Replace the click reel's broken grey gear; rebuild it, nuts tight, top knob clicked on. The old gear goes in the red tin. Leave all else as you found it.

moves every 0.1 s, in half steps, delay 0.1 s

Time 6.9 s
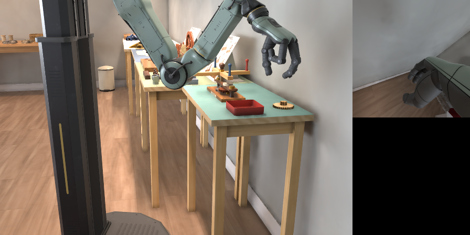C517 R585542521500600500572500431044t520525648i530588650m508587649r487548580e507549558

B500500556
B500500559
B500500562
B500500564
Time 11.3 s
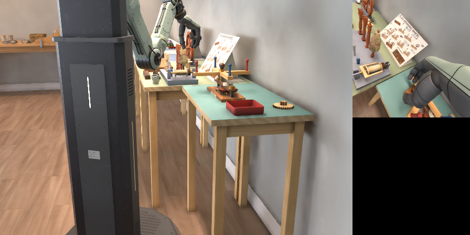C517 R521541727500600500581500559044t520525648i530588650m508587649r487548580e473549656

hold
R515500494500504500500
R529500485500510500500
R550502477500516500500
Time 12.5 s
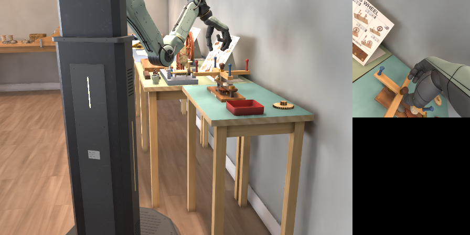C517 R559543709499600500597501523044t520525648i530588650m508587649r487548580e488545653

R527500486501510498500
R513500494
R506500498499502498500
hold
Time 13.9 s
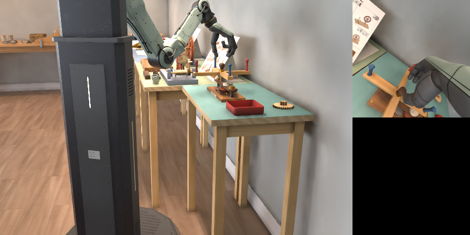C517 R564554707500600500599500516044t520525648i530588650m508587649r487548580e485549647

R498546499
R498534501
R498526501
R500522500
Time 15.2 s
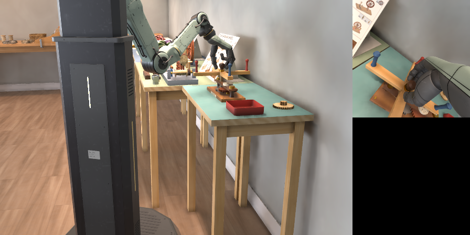C517 R563566707500600500599500516033t520530648i530583650m508582649r487548580e482552644

Ri500496500m500496500
Rt500503500i500496500m500496500
Rt499503500i500496500m500496500
Rt499503500i500496500m500501500
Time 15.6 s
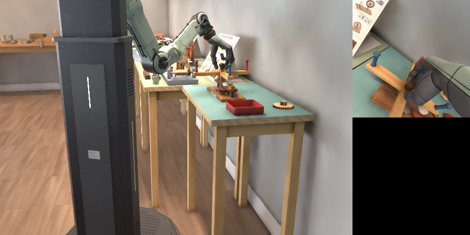C517 R563566707500600500599500516027t520533648i530578650m508578650r487548580e482552644

Rt500504500i500496500
Ri500501500
Rt500504500
Rt500504500
Rt500499500
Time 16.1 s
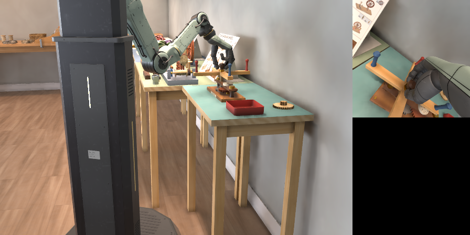C517 R563566707500600500599500516022t520537649i531578650m508580650r487548580e482552644

Rt501506498i500496499m500497499r500500499
Rt501510497i499494499m500495499r500500496
hold
Rt501511497i499495499m500495499r500500496
Rt501513496i499494498m500495498r500500497
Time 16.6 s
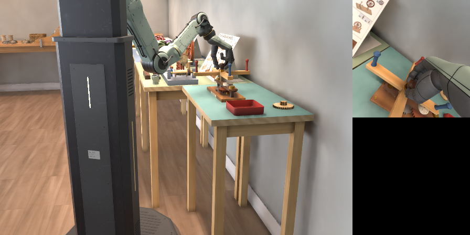C517 R563566707500600500599500517018t520539648i530576650m508577649r487548576e482552644

Rt501515496i499493498m500494498r500500497
Rt501516495i499492498m500493497r500500497
Rt501518494i499491497m500492497r500501497
R502496499t502521493i499489497m500491497r500501497
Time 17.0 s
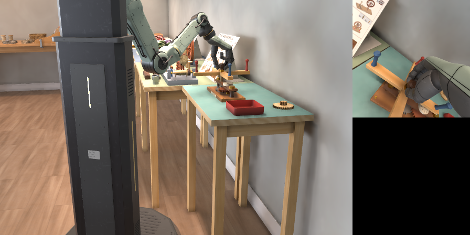C517 R563566707500600500599500517016t520540648i530575649m508576649r487549572e482552644

R502490499t502522492m500491496r500501497
R502482499
R500474500i498490497m499490496r500501498
R499476498
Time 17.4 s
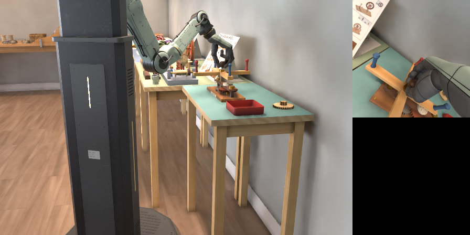C517 R563564707500600500599500516012t520544647i531573649m508576649r487550569e482551644

R495476489
R491476476r499501499
R482482453
R474490431
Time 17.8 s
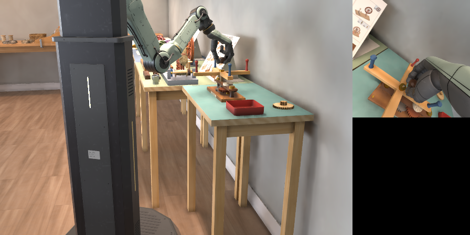C517 R561558701501600500599499516011t520544647i531573649m507575649r486551567e482552643

R465496416
R464496412
R468496420t501518494
R474500431499502502500
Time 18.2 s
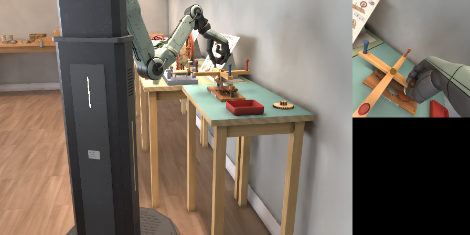C517 R554557685501600501599499517011t520544647i531573649m507575649r486551567e477557635

R478508444
R481518456
R483538455
R482556451
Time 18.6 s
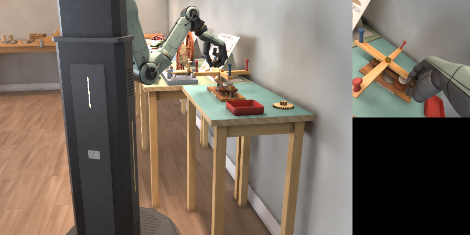C517 R549561671500600500599500516011t520544647i531573649m507575649r486551567e468561624

R479570448
R478578446
R478580444
R478578444
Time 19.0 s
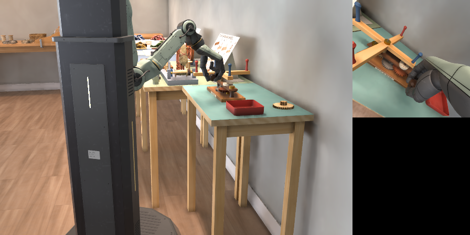C517 R545578659500600500599500516011t520544647i531573649m507575649r486551567e453565612

R479574450
R483566457
R489552470
R494540485
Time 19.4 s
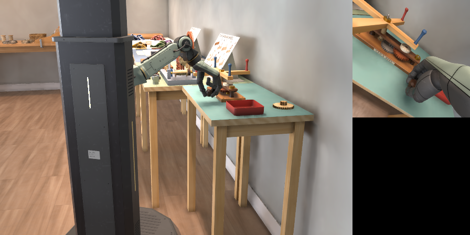C517 R541592650500600500599500516011t520544647i531573649m507575649r486551567e440564605

R496528495t500518494i498490497
R499518498
R500510500
hold
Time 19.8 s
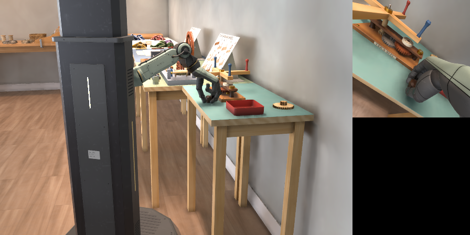C517 R541597649500600500599500516011t519543647i530572649m507576649r486551567e438564604

hold
R500500500t500509497i499495498m500494498
Rt500499500i500499500m500499500
Ri500501500m500501500
hold
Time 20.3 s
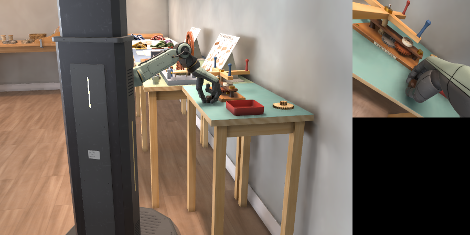C517 R541597649500600500599500516013t519542648i531573649m507576649r486551567e438564604

Rt500500499i500501500m500501500
Rt500499500i500501500m500501500
R500498500t500495500i500506500m500505500r500500501
Rt500487501i500512500m500510500r500498506
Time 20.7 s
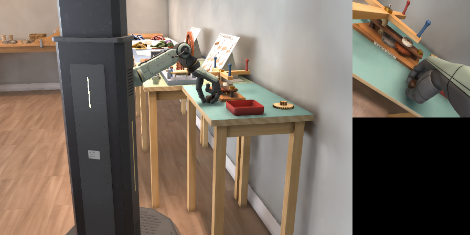C517 R541597649500600500599500516016t519541647i531574649m507578649r486551567e438564604

R500494500t501485501i500513500m501512500r501497508
R500490500r501497508
R500486500m501503500r501499506
R500482500m500499500r500500504
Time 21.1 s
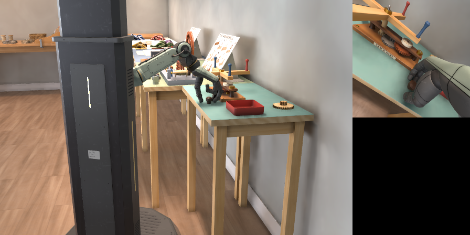C517 R541595649500600500599500516044t520526648i531587649m508590649r487548576e438564604

R500480500m500497500
R500480500r500500502
R500480500
R500478500
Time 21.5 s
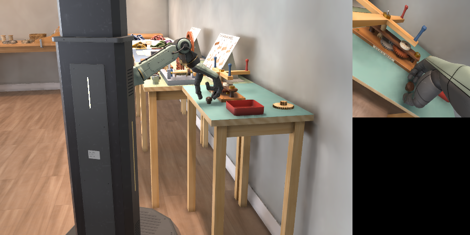C517 R541591649500600500599500516044t520525648i531588649m508588649r487548579e439564604

R500480500
R500486500
R500494500
hold
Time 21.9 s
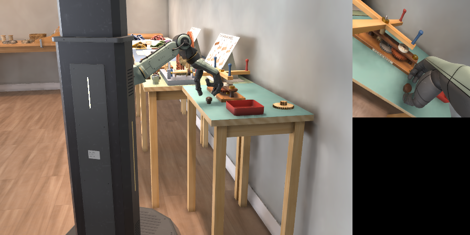C517 R541587649500600500599500516044t520525648i531588649m508588649r487548580e441565605

hold
Rt500499500i500502501
Rt500491502i498511503m499490496
Rt500478502i495524502m498475476
Rt500469499i492528499m499467454
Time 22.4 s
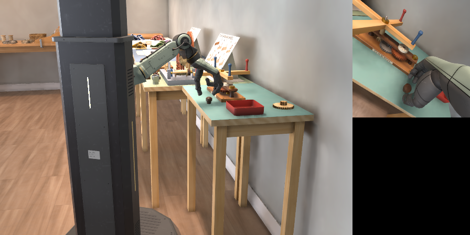C517 R541587649500600500599500516050t519519650i530596652m508581647r487548580e441565605

Rt500472497i491525496m501478449
hold
Rm501499487
Rm500500496
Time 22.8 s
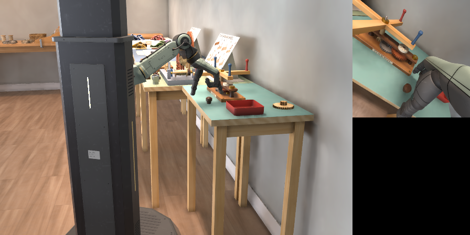C517 R541587649500600500599500516082t519488648i520625648m508553592r487548580e441565605

hold
R501492504t500508501i500496501m500500499
R505480509t500512502i500493502
R507464517t500513501i500491501
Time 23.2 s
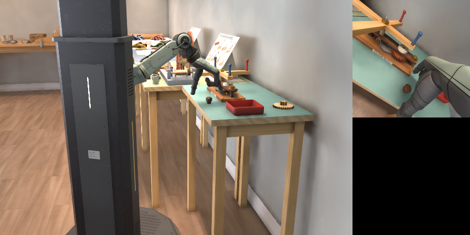C517 R541586650500600500599500516077t520492648i520623649m508553590r487548580e441565606

R512446526t500512500i500490500
R516430533t500510500i500490500
R517418539t500509499i500490500
R518414541t500508495i499490499
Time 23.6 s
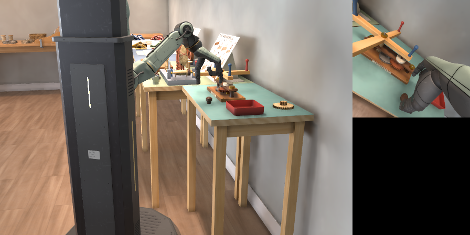C517 R544570657500600500599500516053t520508649i520608650m508553590r487548580e455564613

R518414541t501510488i500489493
R517424537t502510483i501490488
R514440533t501506488i502491484
R515458531t501506491i502492487
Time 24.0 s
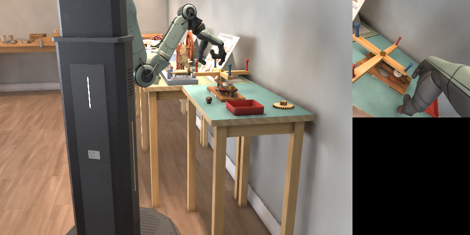C517 R547555664500600500599500515034t521520634i520594640m508553590r487548580e468562622

R517474539t501507496i502491493
R519488543t501505498i501496498
R519500544t500502499i500496500
R523508550
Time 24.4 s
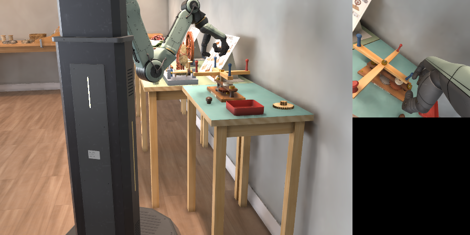C517 R551550673500600500599500516024t522526629i523586631m508553590r487548580e476558630

R525518559
R531524572
R535528579t501503499i501496498m500500498r500500499
R535526579t500501500i500500499m500499500r500501500
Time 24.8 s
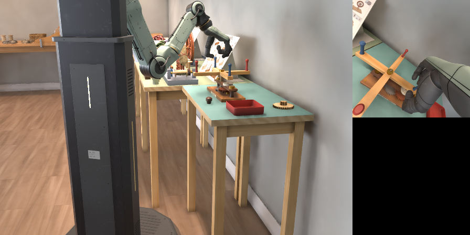C517 R557555687499600499599501516023t522526628i522584631m508553590r487548580e480555636

R531524570i500499500
R523518552t500500501i500502501m500500501
R513510532
R507504517t500501500i500501500r500499500
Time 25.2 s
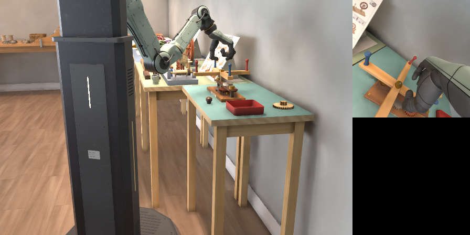C517 R563559701499600499599501516021t522528629i523583630m508552590r487549580e484551643

R505502509
hold
R501502502
hold
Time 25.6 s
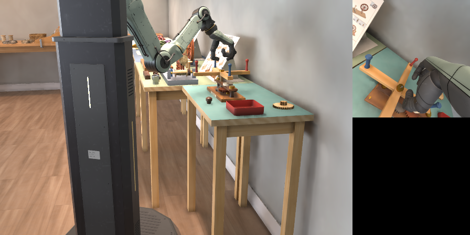C517 R564560703500600500599500516020t522529629i523584630m508552590r487548580e484551644

hold
hold
R499510502
R498522507
R499536511
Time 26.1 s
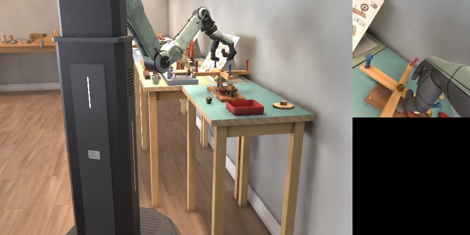C517 R564562703500600500599500516020t522529629i523584630m508552590r487548580e483551644

R500544515
R499544511
R499538504
R498528501
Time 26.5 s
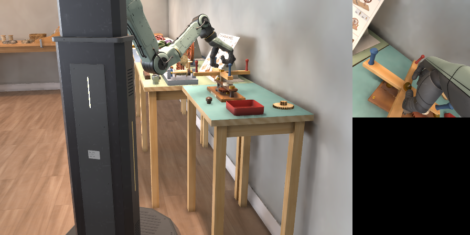C517 R564571706500600500599500516020t522529629i523584630m508553590r487548580e481553642

R500518500
R500510500
R499504498500498500500
hold
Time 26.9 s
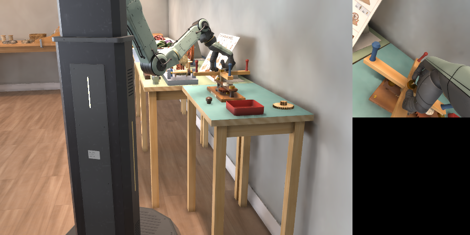C517 R564574706500600500599500516020t522529629i523583630m508553590r487548580e480553642

R500504500500500500500
Ri499501501
Rt500502500i500499501
Rt500505500i500496501
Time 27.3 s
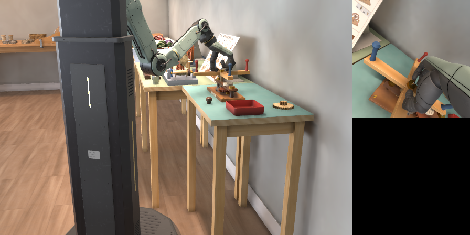C517 R564574706500600500599500516020t522529629i523583630m508553590r487548580e480553641

hold
Ri501496500
Rt500502500i501495500
hold
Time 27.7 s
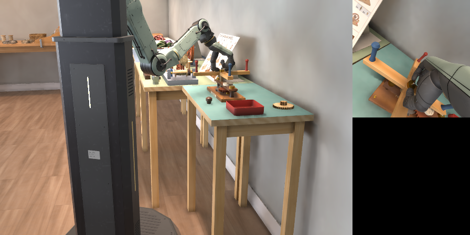C517 R564574706500600500599500516013t522533629i523579630m508552590r487548580e480553641

Rt500499500i500496501
Ri499500500
Rt500503499i500497499m500500497r500501498
Rt501508497i501495497m500499496r500500496
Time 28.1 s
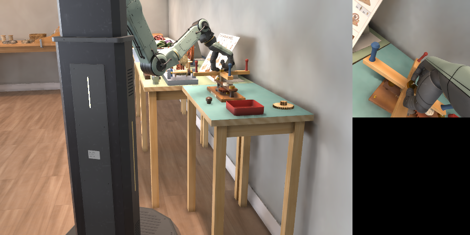C517 R564574706500600500599500516013t522533629i524576630m508553590r487548580e480553641

Ri501493497
Rt500508498i501492498m500500496r500500496
Rm500500496r500500497
Rm500500496r500500497
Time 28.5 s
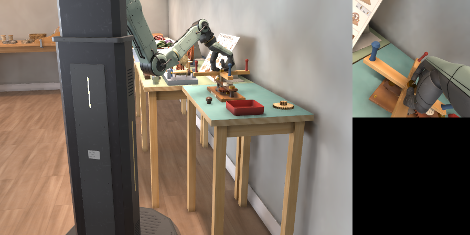C517 R564574706500600500599500516009t522535628i524575629m508552585r487548576e480553641

Rt501508497m500500496r500500497
Rm500500496r500501497
R500500500
R500496500t501507497m500501497r500501497
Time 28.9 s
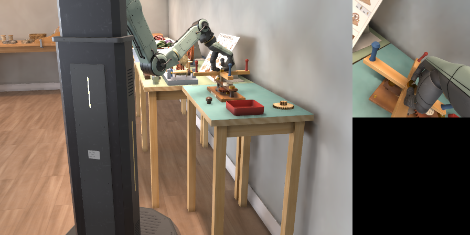C517 R564574706500600500599500516009t522536628i524575630m508552580r487549571e480553641

R500492500
R500486500
R500484500i502491496m500501498r499502499
R500484500
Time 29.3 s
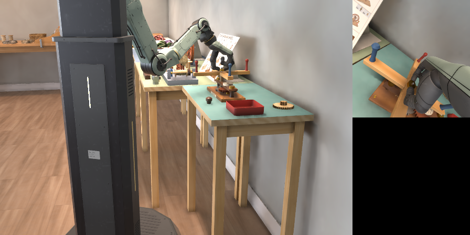C517 R564572706500600500599500516009t523536628i524576630m508553577r487550569e481553642

R500484500
R500484500
R500484500
R498484499
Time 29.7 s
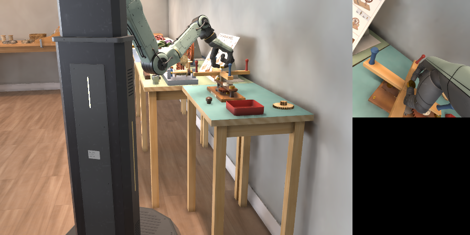C517 R564569706500600500599500516009t523536628i524575630m508554575r486552568e481552643

R494484493
R489486484
R478498467
R468512453
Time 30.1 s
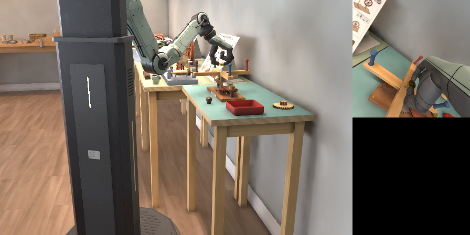C517 R562566703500600500599500516009t523536628i524575630m508554575r486552568e480554641

R458522439
R454528434
R458530439
R465530450
